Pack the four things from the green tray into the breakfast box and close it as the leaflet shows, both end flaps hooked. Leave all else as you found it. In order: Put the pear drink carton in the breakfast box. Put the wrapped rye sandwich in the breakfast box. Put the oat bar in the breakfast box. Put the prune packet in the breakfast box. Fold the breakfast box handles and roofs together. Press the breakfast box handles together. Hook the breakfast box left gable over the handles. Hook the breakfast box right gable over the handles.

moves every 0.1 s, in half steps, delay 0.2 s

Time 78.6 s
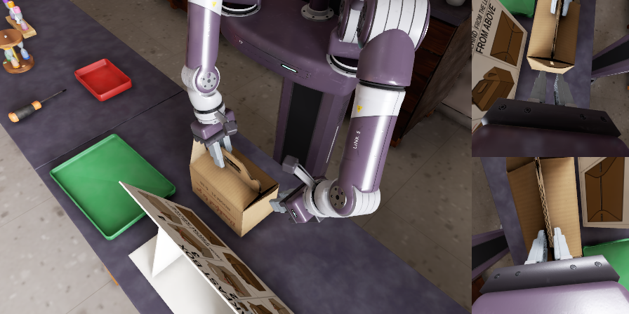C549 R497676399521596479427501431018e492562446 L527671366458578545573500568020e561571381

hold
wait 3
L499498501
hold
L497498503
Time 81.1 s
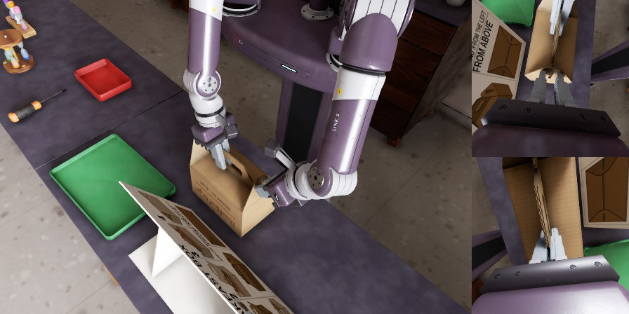C549 R497679399520596478427500432008e492564446 L519669374458579545573500568020e556567386

hold
hold
hold
L494502508
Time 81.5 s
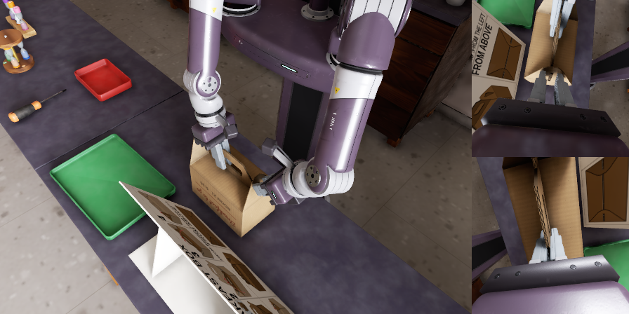C549 R497679399520596478427500432008e492564446 L519669375458579545573500568020e556567386

L488506514
L487508515
L488508514
L490508513
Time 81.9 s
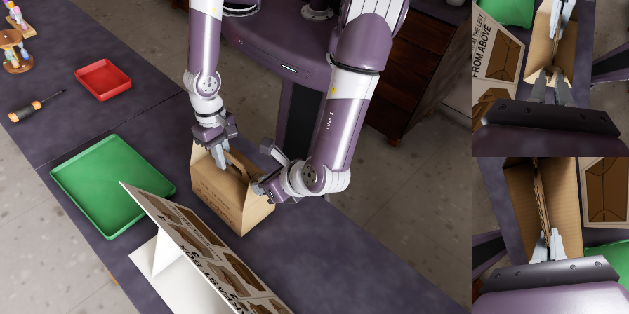C549 R497679399520596478427500432008e492564446 L517670376458579545573500568020e555567387

L493508513
hold
R497496506500500500520 L497502506
R487464515
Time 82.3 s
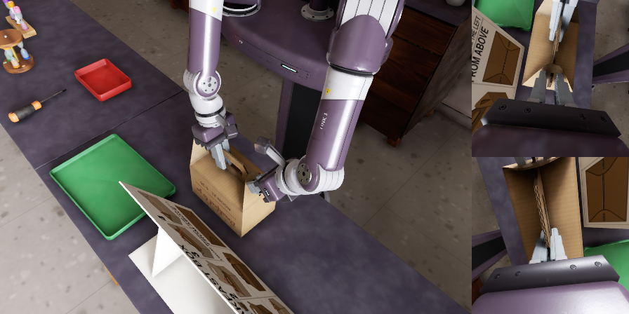C549 R497679399520596478427500432008e492564446 L515671378458579545573500568020e553568387

R475430526500500500504
R462414539496498496500
R454424553492498491500
R442448564482500481500e449462565
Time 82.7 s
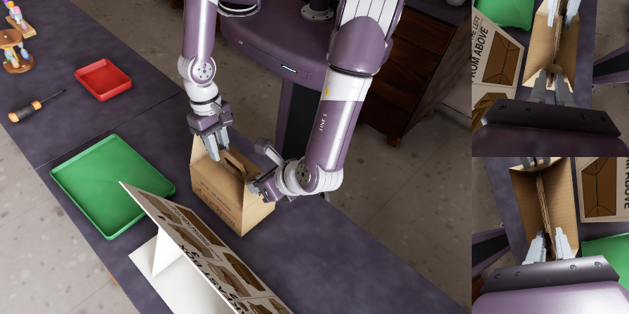C549 R494670402520595478427500432020e491558450 L515671378458579545573500568020e553568387

R438474571474500475500e432486559
R438494568468500472500
R446510560472500474500
R471534531482502484500
